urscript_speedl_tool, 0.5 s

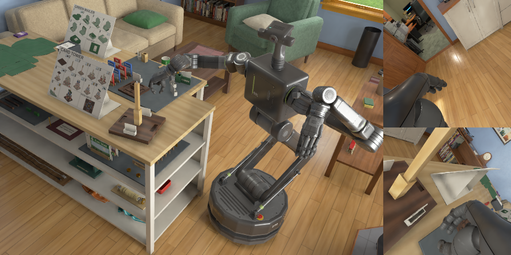R -118 1022 1660, -1 99 15, -100 -2 9, 16, tips 15 32 124, 24 62 125, 6 62 125, -10 40 66, -22 39 59. L 508 890 1089, 0 100 0, 44 0 90, 96, tips 15 12 123, 21 -106 124, 4 -106 125, -13 -107 122, -28 -104 102. Base. Camera 1183, 4 60 80, 100 -7 0

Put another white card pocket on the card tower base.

speedl(in_tool([-0.110, 0.024, 0.032, 0.06, 0.24, 0.66]), a=5) # right
rq_move(213) # right
set_thumb([0.000, 0.000, 0.000]) # right
set_index([0.000, 0.000, 0.000]) # right
set_middle([0.000, 0.000, 0.000]) # right
set_ring([0.000, 0.000, 0.000]) # right
set_little([0.000, 0.000, 0.000]) # right
speedl(in_tool([0.000, 0.000, 0.000, 0.00, 0.00, 0.00]), a=5) # left
rq_move(0) # left
set_thumb([0.000, 0.000, 0.000]) # left
set_index([0.000, 0.000, 0.000]) # left
set_middle([0.000, 0.000, 0.000]) # left
set_ring([0.000, 0.000, 0.000]) # left
set_little([0.000, 0.000, 0.000]) # left
set_base([0.000, 0.000, 0.000])
